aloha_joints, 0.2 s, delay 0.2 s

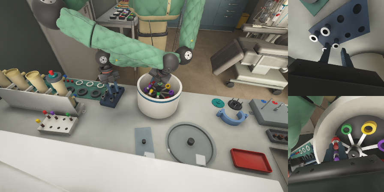R joints 75 30 -111 109 -89 86 -69, 528 -80 913, -43 -23 -87, 41 81 -42, 15. L joints 34 -8 -78 87 15 -105 105, 521 -331 849, 26 14 -95, -45 89 1, 33. Torso joints 883. Base. Camera 1141 -199 1429, -69 7 -72, 9 100 1
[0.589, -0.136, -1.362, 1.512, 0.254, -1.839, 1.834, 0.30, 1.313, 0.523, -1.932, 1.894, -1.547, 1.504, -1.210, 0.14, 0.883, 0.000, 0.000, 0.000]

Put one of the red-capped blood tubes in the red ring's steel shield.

[0.580, -0.137, -1.367, 1.485, 0.245, -1.812, 1.831, 0.30, 1.307, 0.526, -1.935, 1.893, -1.553, 1.500, -1.212, 0.00, 0.882, 0.000, 0.000, 0.000]
